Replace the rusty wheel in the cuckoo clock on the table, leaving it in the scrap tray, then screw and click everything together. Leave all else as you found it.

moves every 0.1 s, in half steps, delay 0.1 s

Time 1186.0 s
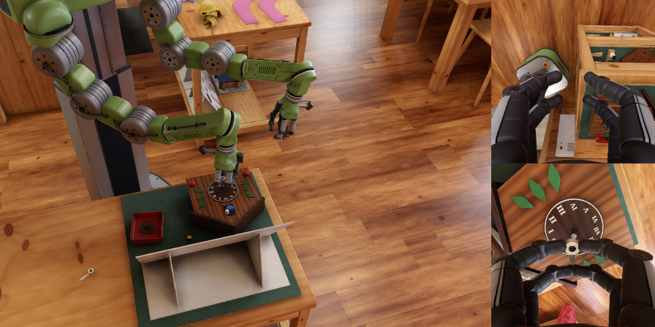C546 R493783506502600499524500597012t519486630i518514630m482505630r482495630e421744530 L536778562476597494528501404027t518521647i518478646m482478646r482522646e481724598

R496510502t500508496i500487493m500488493r500512492
Rt500505498i500492496m500492496r500508496
Rt500504498i500493497m500494497r500507497
hold
Re496462502
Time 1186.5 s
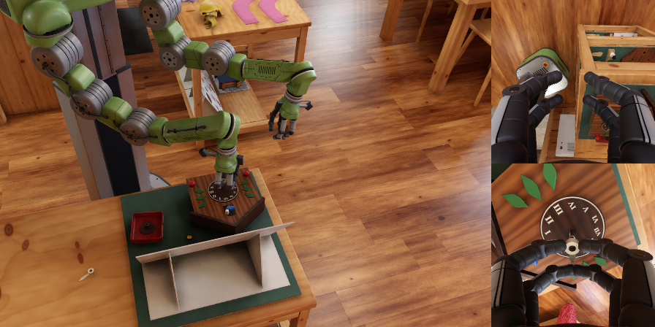C546 R493785506503600499524500597013t519485630i518514631m482506630r482495631e420745530 L536777562476597494528501404027t518521647i518478646m482478646r482522646e481724598

Ri500493496m500493496r500507495e496462502
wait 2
R497500500
R494504500500502500500
R494508500t499506497i500491495m500491495r500510495
R494510500500502500500i500490495m500490495
R496508499t500507497r500510494
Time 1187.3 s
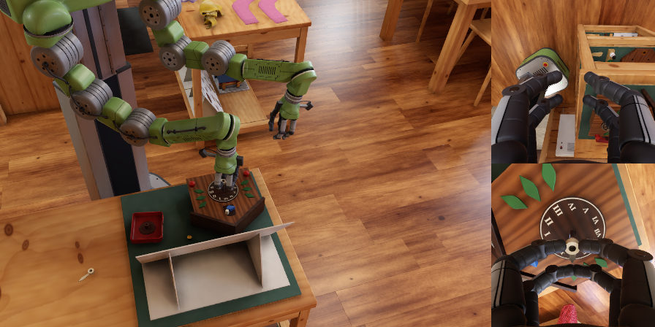C546 R492786506503600499525500597013t518485630i518514631m482506630r482495631e420746530 L536778562476597494528501404027t518521647i518478646m482478646r482522646e481724598

R497506500
R497506500t500505497i501492496m500492496r500508495
R497504500
R497504500
R497502500
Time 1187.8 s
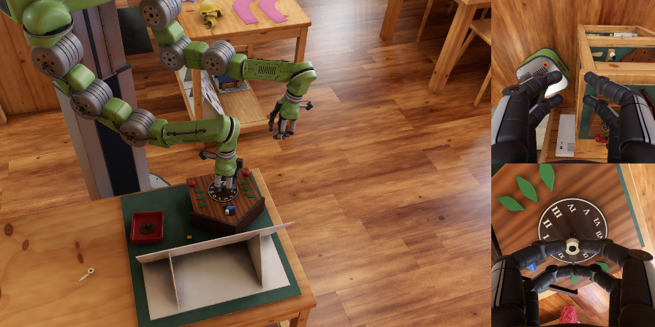C546 R492788506503600499525500597013t518486630i518514631m482506630r482495631e419747530 L536778562476597494528501404027t518521647i518478646m482478646r482522646e481724598

R496502502
R496504502
R497504500
R497502500
R497500500
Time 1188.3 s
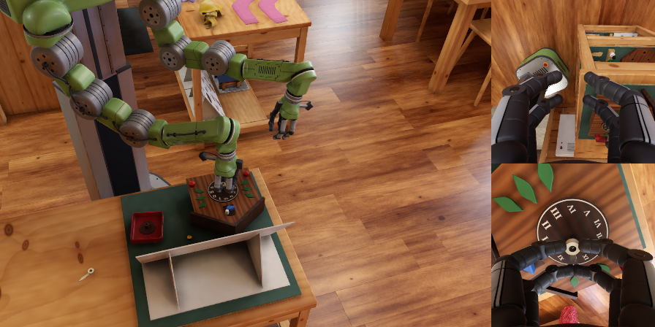C546 R492790506503600499525500597013t518486630i518514631m482506630r482495631e419747530 L536777562476597494528501404027t518521647i518478646m482478646r482522646e481724598

R497500500
hold
hold
R497506500
R497516500
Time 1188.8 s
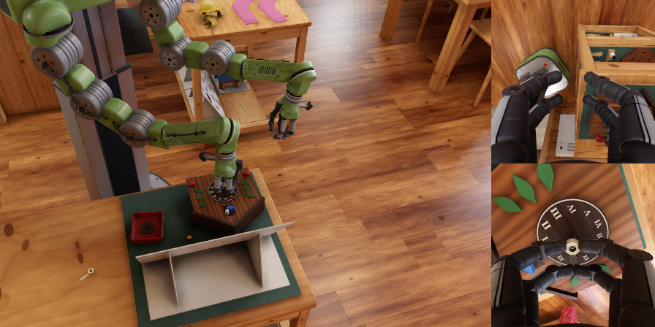C546 R492790506503600499525500597013t518486630i518514631m482506630r482495631e419748530 L536777562476597494528501404027t518521646i518478646m482478646r482522646e481724598

R497520500
R497518500
R497514500
R497510500
R497506500
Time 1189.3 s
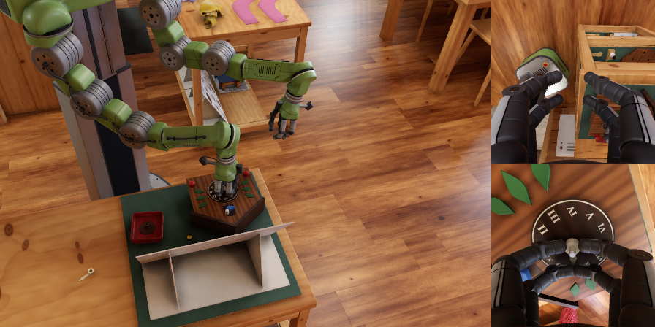C546 R492795506503600499525500597012t518486630i518514631m482506630r482495631e418749530 L536777562476597494528501404027t518521647i518478646m482478646r482522646e481724598

Rt500506498i500491496r500509495
Rt500507497i500489495m500490495r500511494
R497502500499500501500t500508496i500488494m500488493r500512493
Rt500509495i500486492m500487492r500514491
Rt500510494i500485491m500486491r500515490
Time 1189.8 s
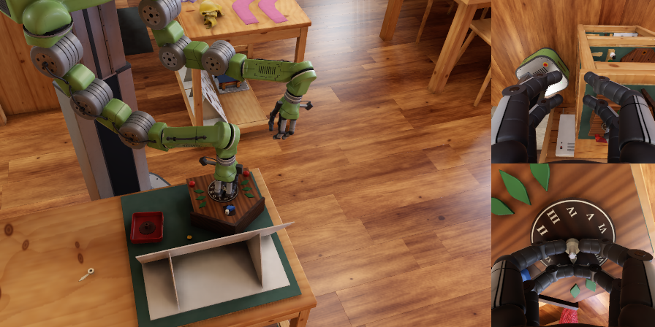C546 R492795506503600499525501597012t518486631i518514631m482505630r482495631e418749530 L536777562476597494528501404027t518521647i518478646m482478646r482522646e481724598

Rt500508496i500488493m500488493r500512493
Rt500503499i500496498m500496498r500504498
Rt500499500i500501500m500501500r500499500
Rt500498500
Rt500498500i500502500m500501500r500498500
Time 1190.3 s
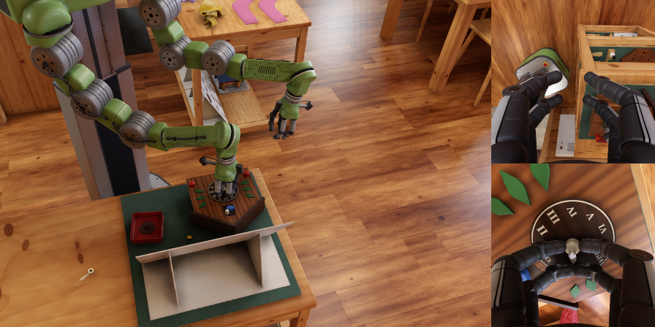C546 R492795506503600499525501597015t518485631i518515631m482507631r482494631e418749530 L536777562476597494528501404027t518521646i518478646m482478646r482522646e481724598

R497498500t500497500i500503500m500502500r500498500
R497494500t500494500i500506500m500507500r500493500
R497478500t500489502i500511500m500514500r500486500
R496458499t500494500i500507500r500487500
R489442495t501500500i500502500
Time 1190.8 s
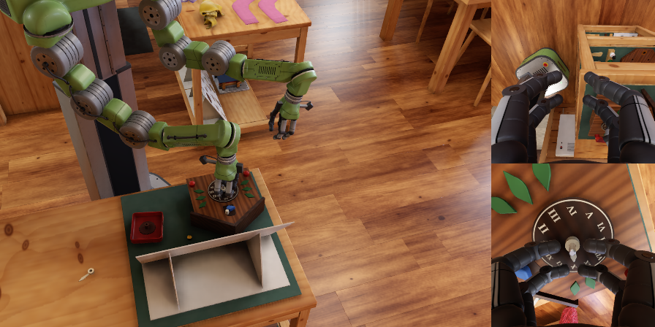C546 R492791506503600499525501597033t518475632i518524631m482518631r482482631e419748530 L536778562476597494528501404027t518521647i518478646m482478646r482522646e481724598

R477438487
R449456466500498500500i500498500
R421480447
R405502438501496501500
R402514435501496501500
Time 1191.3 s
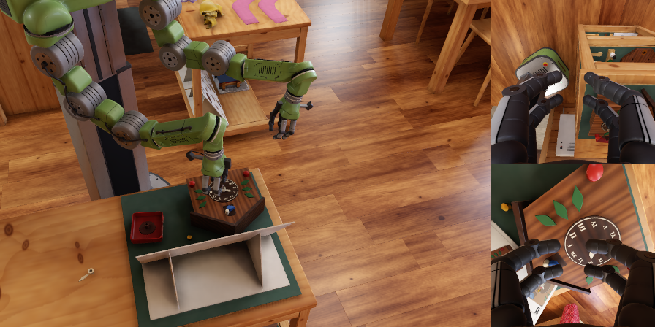C546 R478783496504600499523500597028t519478631i518522631m482522631r482478631e410748527 L536777562476597494528501404027t518521647i518478646m482478646r482522646e481724598

R403520436
R403522436500496503500
R403520436
R405520438499496501500
R405520438499496501500
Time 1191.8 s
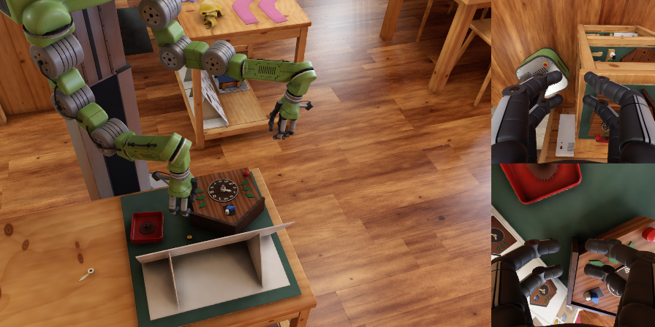C546 R454788479504600499520500598028t519478631i518522631m482522631r482478631e395753524 L536777562476597494528501404027t518521646i518478646m482478646r482522646e481724598

R403520436
R405520438501498501500
R405520438500496500500
R406520439499496501500
R406520439499496501500
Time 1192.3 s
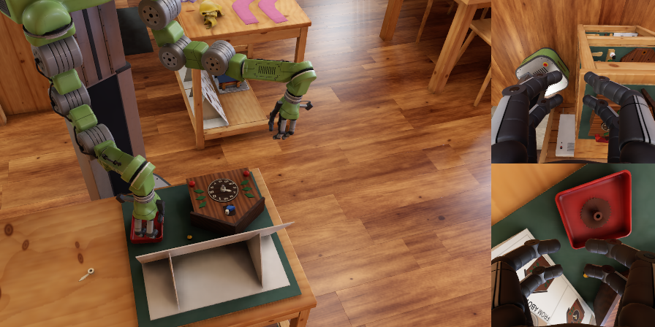C546 R430793462504600500517500599028t519478631i518522631m482522631r482478631e384756521 L536777562476597494528501404027t518521646i518478646m482478646r482522646e481724598

R406518439
R405518438499498501500
R405520438499496501500
R408522441
R415528445499498501500
